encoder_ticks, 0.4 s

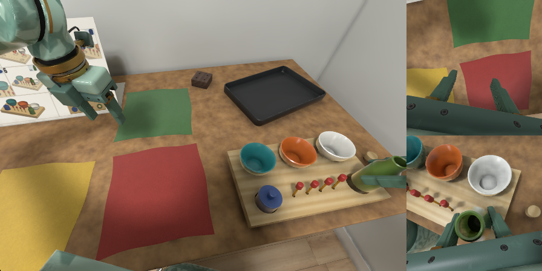R joints 45 95 -40 124 121 -59 -14, 444 -336 88, 32 45 -83, 82 -58 0, 50. L joints 103 69 -72 129 142 -126 104, 421 292 166, 8 -1 -100, -1 -100 1, 64. Torso joints 215. Base. Head 11 51. Camera 196 15 441, 61 12 -78, 20 -98 0
2564,3127,1591,3464,3421,1376,1887,50,3221,2832,1233,3511,3661,610,3234,64,215,0,0,2048,2178,2634

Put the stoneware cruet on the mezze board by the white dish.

2559,3120,1586,3460,3410,1383,1883,45,3220,2832,1233,3511,3660,610,3234,64,215,0,0,2048,2178,2634
